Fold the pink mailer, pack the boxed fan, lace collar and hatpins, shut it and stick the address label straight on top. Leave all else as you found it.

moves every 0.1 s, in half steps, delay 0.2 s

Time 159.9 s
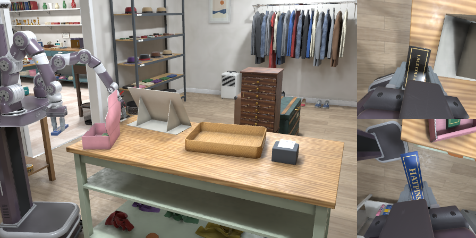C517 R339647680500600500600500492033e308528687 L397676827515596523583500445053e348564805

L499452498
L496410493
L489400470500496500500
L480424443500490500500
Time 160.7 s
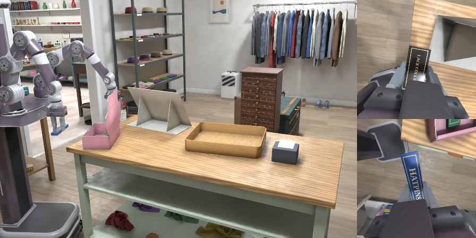C517 R339647680500600500600500492033e308528687 L393657814514596524587500451053e340549797

L467498392498482499500
L467498392498482501500
L467498394498484501500
L469498392499484502500
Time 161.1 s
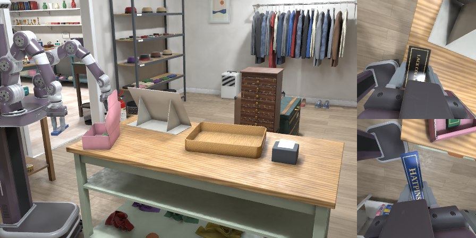C517 R339647680500600500600500492033e308528687 L387656793511596526593499462053e337547784

L473500391500482500500
L478502390498482499500
L486504391498482501500
L493504388498482501500
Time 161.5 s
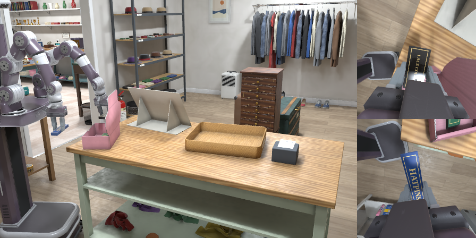C517 R339647680500600500600500492033e308528687 L381656771508596528597500474053e335547772

L499504390498482501500
L500508394498484499500
L501526403496486499500
L500550417498488499500
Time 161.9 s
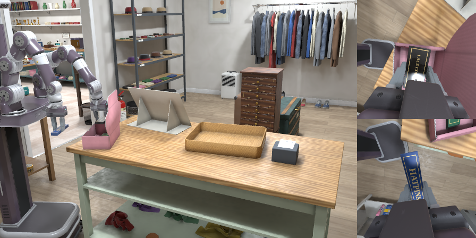C517 R339647680500600500600500492033e308528687 L380657748503596528599500486053e335552759

L500572452498492499500
L499582481
L499572498
L498550501499500498520
